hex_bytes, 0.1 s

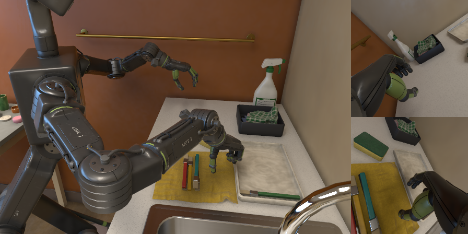R 153 509 664, 3 100 2, 80 -3 60, 67, tips 15 6 124, 24 88 125, 6 88 125, -10 40 66, -21 39 60. L 58 416 1111, 35 94 0, -94 35 1, 41, tips 15 -19 124, 21 -75 125, 4 -75 125, -13 -76 122, -28 -77 109. Base. Camera 1483, 0 46 89, 100 0 0

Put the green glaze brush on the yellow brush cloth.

7AC82F80480580A75C4C380080080080080080080080080080080080080080080080080080080080080092F800800800800800800800800800800800800800800800800800800
